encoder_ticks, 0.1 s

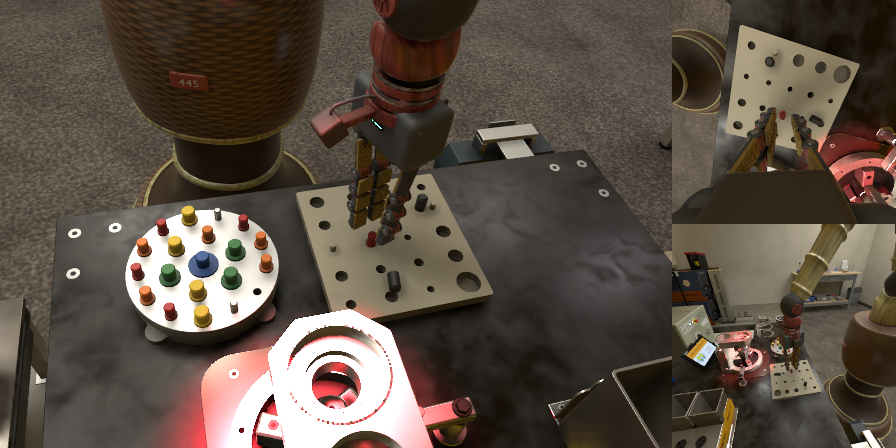R joints -34 20 38 89 0 33 -96, 493 309 64, 0 0 -100, 77 64 0, 24. Torso joints 143. Base. Camera 920 265 547, -65 0 -76, -10 99 8
1665,2280,2476,3059,2048,2420,954,24,143,0,0,2048

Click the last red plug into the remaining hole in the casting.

1664,2285,2478,3056,2048,2414,956,24,143,0,0,2048
